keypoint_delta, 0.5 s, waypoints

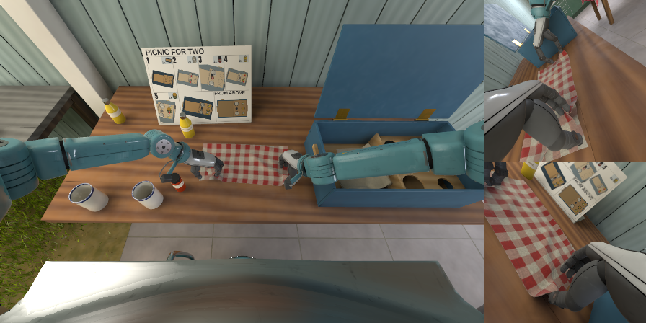R 162 597 337, 0 100 1, -25 -1 97, 42, tips 16 20 125, 21 77 126, 3 77 126. L -124 595 326, 0 100 0, -97 0 -26, 47, tips 15 -16 125, 21 -76 126, 4 -79 126. Base. Head 0 57. Camera 627, 0 84 54, 100 0 0

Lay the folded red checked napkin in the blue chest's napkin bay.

R478471497513500492487500505t500493499i499504499m501504500 L511468494493500499506500500t500503499i500496499m500498499 E499499
